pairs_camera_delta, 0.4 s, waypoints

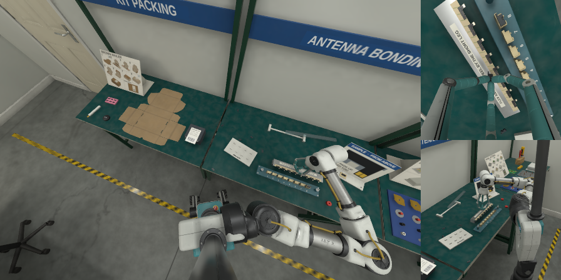R 560 186 904, 0 41 91, -98 16 -7, 3, tips 0 -9 199, 7 4 199, -6 4 199. Base. Camera 968, -1 -42 -91

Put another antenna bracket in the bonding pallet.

position x=+23 y=+84 z=-34 rotation rx=-0.5 ry=-11.3 rz=-25.5 grip=-3 thumb thumb_x=+0 thumb_y=+1 thumb_z=+0 index index_x=-1 index_y=-1 index_z=+0 middle middle_x=+0 middle_y=-1 middle_z=-1 | base forward=+0 left=+0 turn_left=+0.0
